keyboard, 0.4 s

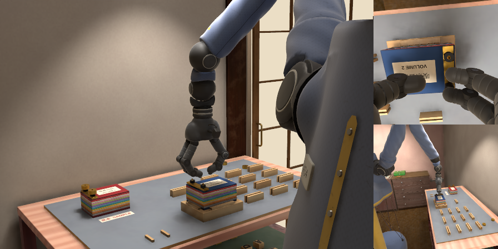R 41 418 1317, 0 100 0, -90 0 -44, 24, tips 0 -25 159, 15 22 160, -15 21 160. Base. Camera 552, 0 20 98, 100 2 0

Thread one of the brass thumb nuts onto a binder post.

> d18 f11 w92 q25 z5 middle 0 1 0
